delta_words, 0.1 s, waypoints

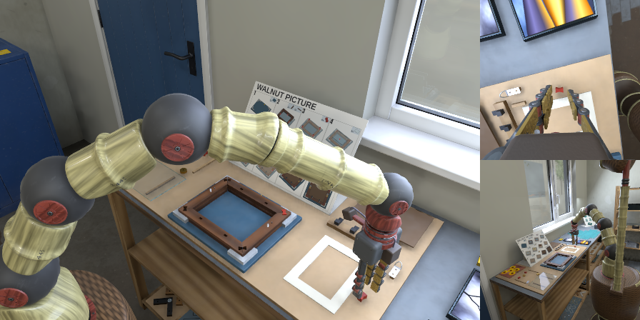R 276 751 543, 1 100 0, -82 1 -58, 34. Camera 1597, -1 58 81, 100 2 0

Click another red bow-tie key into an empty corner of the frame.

R right 2 down 21 away 1 tipaway 0
